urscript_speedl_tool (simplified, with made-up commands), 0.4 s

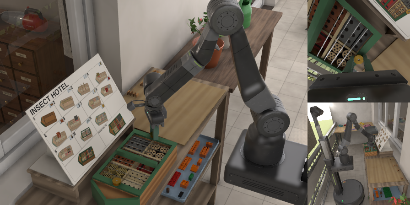R -1 1054 1279, 0 100 0, -27 0 96, 27. Base. Camera 1995, 0 58 82, 100 0 0

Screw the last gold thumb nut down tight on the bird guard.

speedl(in_tool([0.000, 0.000, 0.000, 0.00, 0.00, 0.01]), a=5)
rq_move(169)
set_base([0.000, 0.000, 0.000])
